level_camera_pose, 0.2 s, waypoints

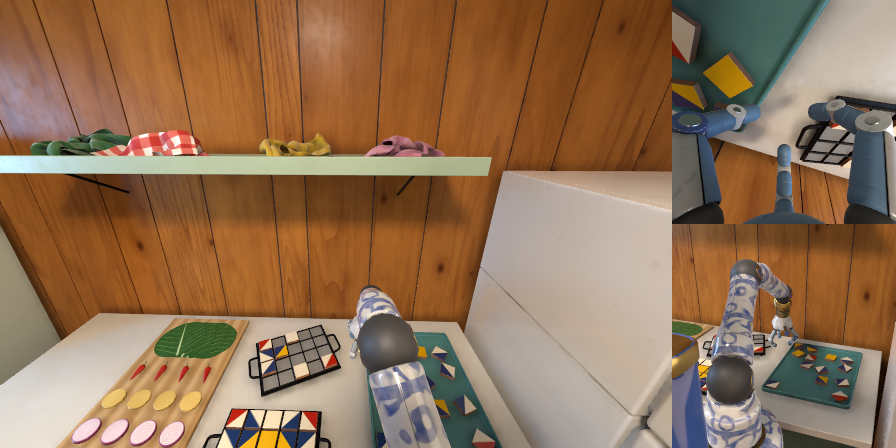R 81 701 645, -10 97 21, -100 -9 -3, 59, tips 0 -37 139, 33 19 140, -32 19 139. Base. Camera 768, 0 35 94, 100 0 0
R520675411490597521400491497059t500500500i500500500m500500500 B500500500

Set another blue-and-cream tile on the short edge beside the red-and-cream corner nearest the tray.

R534675412489597521401491492060t500499500i500501500
